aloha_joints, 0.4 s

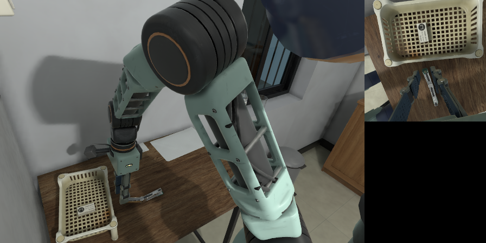R joints -53 26 -41 121 32 41 83, 416 143 81, 1 7 -100, 100 -5 1, 30. Torso joints 249. Camera -59 298 678, 67 -50 -56, -55 -83 8
[-0.917, 0.454, -0.713, 2.115, 0.561, 0.724, 1.444, 0.22, 0.249]

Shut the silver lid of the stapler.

[-0.893, 0.460, -0.696, 2.116, 0.579, 0.722, 1.413, 0.22, 0.249]
